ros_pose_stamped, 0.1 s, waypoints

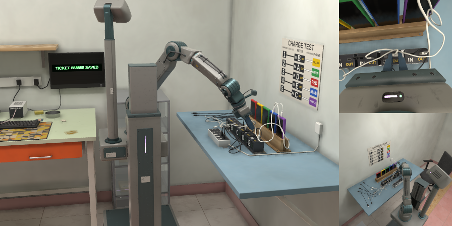R -338 -497 98, 1 -50 -87, -100 1 -2, 15. Base. Camera -2159 248 670, 95 -18 -25, -19 -98 0
pose: {position: {x: -0.3376, y: -0.4971, z: 0.0979}, orientation: {x: 0.679, y: -0.688, z: 0.185, w: 0.177}}
gripper: {position: 0.0147}
base: {forward: 0.0000, left: 0.0000, turn_left: 0.000}

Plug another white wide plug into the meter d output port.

pose: {position: {x: -0.3365, y: -0.4986, z: 0.0951}, orientation: {x: 0.678, y: -0.689, z: 0.186, w: 0.177}}
gripper: {position: 0.0004}
base: {forward: 0.0004, left: 0.0000, turn_left: 0.000}
